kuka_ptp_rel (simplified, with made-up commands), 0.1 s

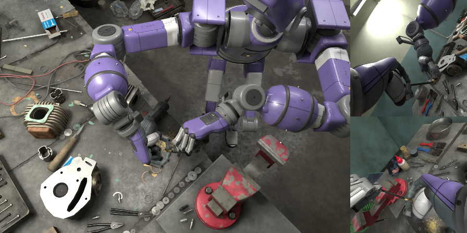R joints 123 78 -73 97 119 -74 59, 499 -270 225, -23 82 -53, 83 -12 -54, 0, tips 18 35 106, 21 55 107, 7 45 62, -10 43 56. L joints 128 7 -77 102 -145 53 -142, 529 -234 295, 63 -32 -71, -23 80 -56, 0, tips 17 -37 106, 19 -52 108, 6 -45 63, -10 -43 57. Torso joints 321. Camera 776 -248 1030, -44 -2 -90, -7 100 1

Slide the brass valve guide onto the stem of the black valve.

R: PTP_REL {A1 0.03, A2 -0.16, A3 0.03, A4 -0.12, A5 -0.05, A6 -0.06, A7 0.06}
L: GRIP(0.1)
